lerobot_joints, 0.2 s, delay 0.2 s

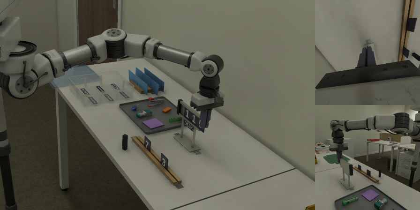R joints -37 102 98 69 76 87 34, 871 36 135, 0 0 -100, -90 -44 0, 3. Torso joints 571. Camera 571 -1238 846, 9 89 -45, 100 -7 7
{"j1.pos": -37.4, "j2.pos": 101.9, "j3.pos": 98.4, "j4.pos": 68.8, "j5.pos": 76.0, "j6.pos": 86.5, "j7.pos": 34.0, "grip.pos": 3, "t1.pos": 571.5}

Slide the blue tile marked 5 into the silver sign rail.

{"j1.pos": -38.5, "j2.pos": 102.1, "j3.pos": 98.3, "j4.pos": 69.8, "j5.pos": 76.0, "j6.pos": 86.5, "j7.pos": 34.2, "grip.pos": 0, "t1.pos": 571.5}
